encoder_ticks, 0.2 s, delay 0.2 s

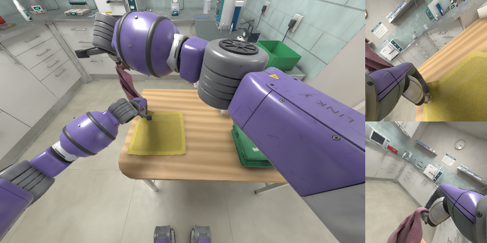R joints 114 -16 -85 50 39 -54 59, 652 250 1067, 35 14 -93, 86 35 38, 0, tips 16 40 122, 16 58 124, 7 45 63, -10 43 56. L joints 58 41 -47 102 13 -63 47, 585 193 840, 21 7 -98, -98 4 -21, 1, tips 15 -35 124, 16 -58 125, 6 -44 75, -10 -40 66. Torso joints 434. Base. Head 0 52. Camera 160 0 1311, 62 0 -78, 0 -100 0
3349,1866,1079,2615,2488,1438,2715,0,16,40,122,16,58,124,7,45,63,-10,43,56,2711,2510,1515,3210,2200,1336,2583,1,15,-35,124,16,-58,125,6,-44,75,-10,-40,66,434,0,0,2048,2047,2636

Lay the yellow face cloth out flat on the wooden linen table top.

3349,1866,1079,2615,2488,1438,2715,0,16,48,120,17,50,121,7,45,63,-10,43,56,2703,2503,1513,3184,2190,1361,2583,1,15,-36,124,16,-58,126,6,-44,74,-10,-41,66,434,0,0,2048,2047,2636
